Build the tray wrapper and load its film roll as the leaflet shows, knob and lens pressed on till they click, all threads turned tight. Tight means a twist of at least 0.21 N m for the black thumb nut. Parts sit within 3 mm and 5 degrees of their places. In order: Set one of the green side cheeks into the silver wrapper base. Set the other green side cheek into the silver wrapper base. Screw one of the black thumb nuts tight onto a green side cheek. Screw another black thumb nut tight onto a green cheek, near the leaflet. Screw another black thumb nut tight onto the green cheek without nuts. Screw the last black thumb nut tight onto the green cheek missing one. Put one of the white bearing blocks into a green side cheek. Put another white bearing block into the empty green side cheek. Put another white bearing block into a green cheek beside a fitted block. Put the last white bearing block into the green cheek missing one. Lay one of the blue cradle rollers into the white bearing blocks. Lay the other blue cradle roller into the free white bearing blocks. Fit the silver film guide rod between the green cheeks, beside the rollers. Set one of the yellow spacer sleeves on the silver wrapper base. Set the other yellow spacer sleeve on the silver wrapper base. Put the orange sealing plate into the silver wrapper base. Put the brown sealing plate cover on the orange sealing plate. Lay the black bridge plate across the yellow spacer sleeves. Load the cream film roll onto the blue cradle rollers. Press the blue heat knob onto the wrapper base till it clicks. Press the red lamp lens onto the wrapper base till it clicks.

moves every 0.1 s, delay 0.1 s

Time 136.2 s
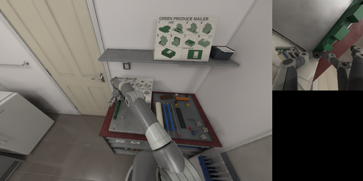C544 R451707422500600500417499445028t500472676i530613666m500523677r470614666e500607341

R499500499500504500500t500506498i500499501m500491497r500499500
R498500500500526500500t500511496i500494505m500484494r500495505
R499500500500537500500t500513495i500493506m500482493r500492506
R499499500500540500500i500492506r500492506
R499499500500540500500t500514496i500492506m500483494r500492506
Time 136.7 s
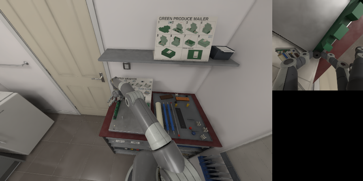C544 R451707422500600500408500461022t500474675i530619662m500519677r470618662e499607341

R500499500500539500500i500492506r500492505
R500499500500539500500i500492505r500492505
R500499500500539500500t500512496i500493504m500485494r500493504
R500500500500531500500t500505498i500499500m500493497r500500501
R500500499500518500500t500499500i500506496m500500499r500505497
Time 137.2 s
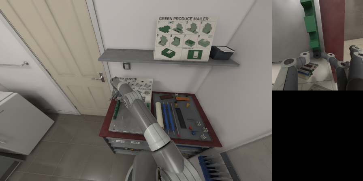C544 R451707422500600500407500536021t500475676i530606671m500519677r470606670e497608340

R500499499500496500500t500498500m500501500
R500499499500474500500t500498500i500504498m500502500
R500500499500462500500
R501500500500460500500m500501500
R501500500500460500500
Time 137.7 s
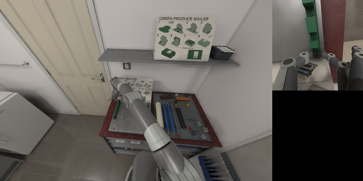C544 R451707422500600500402500518026t500472676i530613667m500522677r470611667e497607340

R501500500500461500500
R501500500500461500500
R501500500500461500500i500509492m500500501r500513490
R500500500500470500500t500502500i500512490m500498500
R500500500500483500500t500501500m500501501
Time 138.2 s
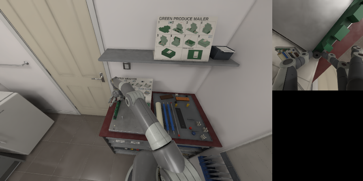C544 R451707422500600500417500445027t500471676i530614666m500522677r470614665e500607341

R500500500500504500500t500502500m500498500
R499500499500526500500t500506498i500498502m500491497r500497502
R499500499500537500500t500511497i500493506m500484494r500493506
R499499500500539500500t500513496m500482493r500492506
R500499500500540500500i500492506r500492506
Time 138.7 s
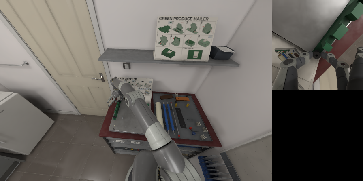C544 R451707422500600500408500462021t500474675i530621660m500518677r470620660e499607341

R500499500500540500500t500513496i500492506r500492506
R500499500500539500500t500511496i500492506m500485494r500492505
R500499500500539500500t500510497i500493504m500487495r500493504
R500499500500530500500t500504499i500499500m500494498r500499500
R500499499500518500500t500499500i500505496m500501500r500506496
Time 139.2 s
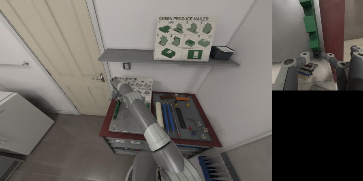C544 R451707422500600500407500537020t500475675i530609669m500518677r470608669e497608340

R500499499500509500500t500498500m500501500
Rt500497500m500502500r500504498
hold
hold
Rt500501500i500503498m500503500r500502498
Ri500507495m500503500r500506495
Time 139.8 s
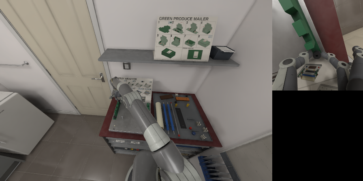C544 R451707422500600500415500552027t500471676i530614666m500521677r470614666e496608339

R501500500t500501500i500508494m500503500r500508493
Ri500507494r500508494
Rm500502500
Ri500503497r500503498
Rr500501499
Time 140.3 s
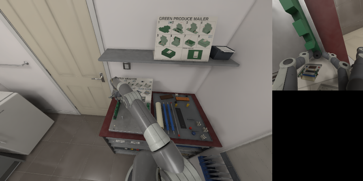C544 R451707422500600500415500552030t500472676i530623658m500525677r470624658e496608339

hold
R501500500500495500500
R501500500500479500500r500503497
R500499500500466500500
R500499500500461500500
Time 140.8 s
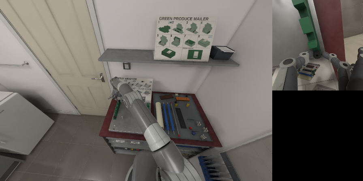C544 R451707422500600500405500532030t500472676i530625657m500526677r470622660e497608340

R500500499500461500500
R500500499500461500500
R500500500500461500500
R500500500500461500500
R500500499500464500500t500499500m500496500r500502498
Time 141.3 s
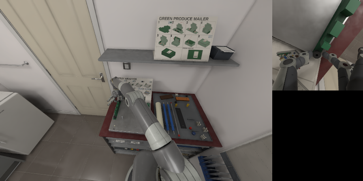C544 R451707422500600500409500458030t500472676i530625657m500526677r470622659e499607341

R500500500500475500500
R500500500500492500500m500497501
R500500500500516500500t500503499i500499501m500498499
R500499500500534500500t500509498i500494505m500491497r500499500
R500499500500539500500t500514496i500493506m500484494r500496503
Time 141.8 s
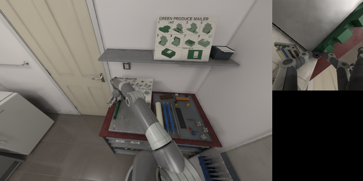C544 R451707422500600500415500448026t500472675i530624657m500521677r470621660e500608341

R500500500500539500500t500514496i500492506m500483494r500493505
R500500500500540500500t500513496i500492506m500484494r500495504
R500500500500540500500t500513496i500492506m500484494r500497502
R500500500500539500500i500492505m500483494r500499501e492502497
R500500500500535500500t500508497i500496502m500489496
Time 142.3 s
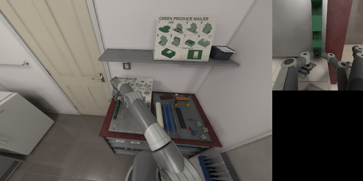C544 R451707422500600500403500522020t500476675i530612667m500519677r470610669e498608340

R500500500500524500500t500502499i500503498m500497499
R500500500500508501500t500499500i500506496m500501500r500501500
R500500499500485500500t500498500m500502500
R500500499500467500500m500501500
R500500499500461500500
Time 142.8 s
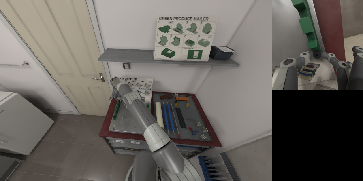C544 R451707422500600500406500533025t500473675i530614665m500522677r470610669e496608339

R501499500500460500500
R500499501500460500500
R500500500500461500500
R500501499500461500500
R501500500500464500500t500499500i500510492m500502501r500515487
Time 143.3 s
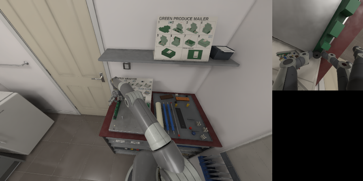C544 R451707422500600500409500458026t500472675i530614665m500522677r470609669e499608341

R500500500500476500500t500503499i500508494m500496499r500514488
R499500500500492500500t500508498i500501500m500488497r500509493
R500500500500515500500t500513496i500492506m500481493r500500499
R500499500500533500500i500492506m500484494r500495504
R500499500500540500500t500513496i500492506m500483494r500493505
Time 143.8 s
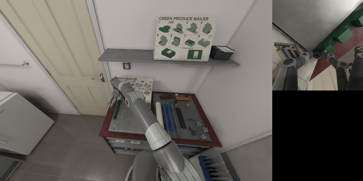C544 R451707422500600500415500448021t500474675i530616664m500519677r470617664e499608341

R500499500500540500500i500492505r500492505
R500499500500539500500i500492505r500493505
R500500500500540500500i500492505r500492505
R500499500500540500500i500492505r500493504
R500499500500535500500t500508498i500496502m500489496r500498501
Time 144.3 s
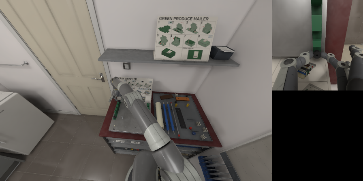C544 R451707422500600500403500522021t500475675i530605671m500519677r470605672e497608340

R500500499500524500500t500502499i500502498m500497499r500504498
R500499499500508500500t500499500i500505497m500501500r500506497
R500499499500485500500t500498500i500505497m500502500
R500500499500467500500
R501500499500461500500
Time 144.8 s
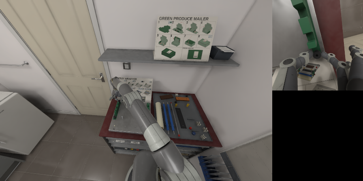C544 R451707422500600500406500533025t500473675i530606670m500521677r470609670e497608339

R501500500500460500500r500501499
R500500500500460500500
R500500500500460500500r500502499
R500500500500461500500r500505497
R501500499500465500500i500518487m500501500r500518486
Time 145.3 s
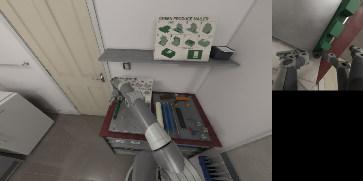C544 R451707422500600500409499458027t500472675i530607670m500522677r470608670e499608341

R501500499500476500500t500503499i500515489m500495499r500514489
R500499500500492500500t500508498i500505497m500488496r500507495
R499500500500515500500t500513496i500492506m500481493r500496503
R499500500500533500500i500492506m500483494r500491507
R500499500500539500500t500512496i500492506r500492506
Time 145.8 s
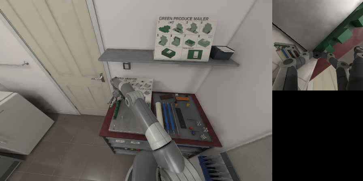C544 R451707422500600500415500448021t500474675i530615665m500519676r470618663e499608341

R500499501500540500500i500492505m500484494r500492506
R500499501500540500500i500492505m500483494r500492505
R501499500500540500500i500492505r500493505
R501499500500539500500i500492504r500495503
R501499500500535500500t500508498i500496502m500489496
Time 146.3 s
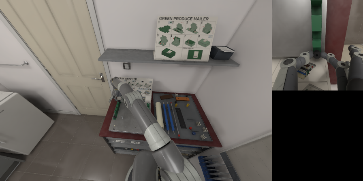C544 R451707422499600500403500522021t500475675i530604672m500519677r470607671e498608340

R501499500500525500500t500502500i500503498m500497499r500501499
R501500500500513500500t500499500i500506497m500501500r500504498
R500500499500505500500t500498500m500501500
hold
hold
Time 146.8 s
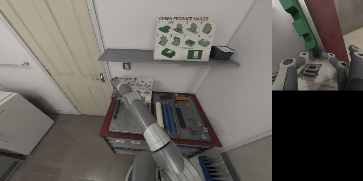C544 R451707422499600500415499553025t500473675i530606671m500521677r470608670e496608339

R501500500500482500500
R501500500500466500500t500502499m500499499
R500500499500461500500
R500500499500460500500
R500499500500460500500t500502500
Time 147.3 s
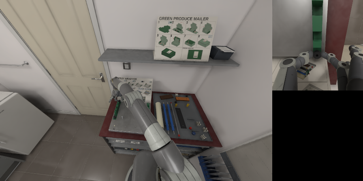C544 R451707422499600500400499506025t500473675i530606671m500521677r470608670e498608340

R500499500500461500500t500502500
R500500499500461500500
R500500499500463500500t500501500i500518486r500516487
R500500500500473500500t500505499i500514490m500492498r500514489
R500500500500488500500t500510497i500503498m500485495r500506495
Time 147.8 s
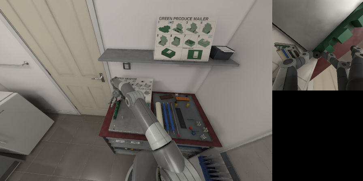C544 R451707422500600499422499438024t500473675i530615665m500521677r470616665e500608341

R500500500500511500500t500512496i500492506m500483494r500493505
R500500500500531500500t500513496i500492506m500483494r500492506
R499500500500539500500i500492505r500492506
R500500500500539500500i500492505r500492505
R500500500500539500500i500492505r500492505
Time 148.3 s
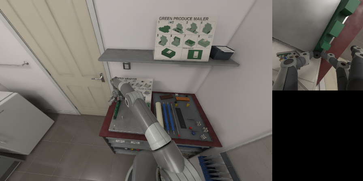C544 R451707422500600500404499473021t500475675i530609669m500519676r470611668e499608341

R500500500500540500500i500492505r500492505
R500500500500540500500i500493504r500492505
R500500500500537500500t500509497i500497501m500487495r500495502
R500500500500526500500t500503499i500502499m500495499r500501499
R500500500500512500500t500499500i500505497m500501500r500506497
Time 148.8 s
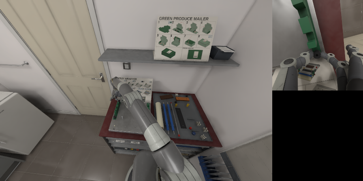C544 R451707422499600500410500544021t500475675i530599675m500519677r470600674e497608340

R500500499500490500500t500498500i500504498m500502500
R500500499500470500500m500501500
R501500500500461500500
R501500500500460500500
R500500500500460500500
